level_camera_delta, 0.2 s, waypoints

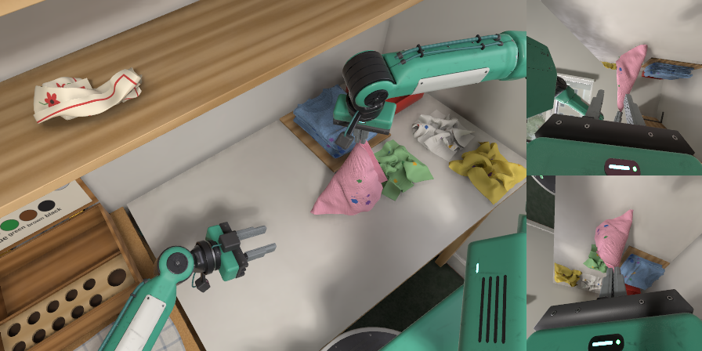R 176 619 534, 12 97 22, -93 4 36, 1. L -44 742 353, 84 34 42, -44 0 90, 38. Base. Camera 938, -5 81 58, 100 7 0

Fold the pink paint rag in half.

R506463498503487494499 L504499500501499498500 B500500500
